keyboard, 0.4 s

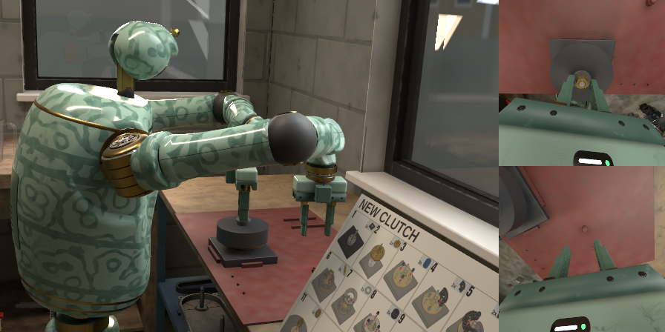R 172 460 1293, -1 100 0, 99 1 12, 44. L 8 461 1388, 1 100 0, 9 0 -100, 28. Base. Camera 571, 1 24 97, 100 -5 0

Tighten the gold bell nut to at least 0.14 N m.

R> x1 L> d1 f1 q45 x20
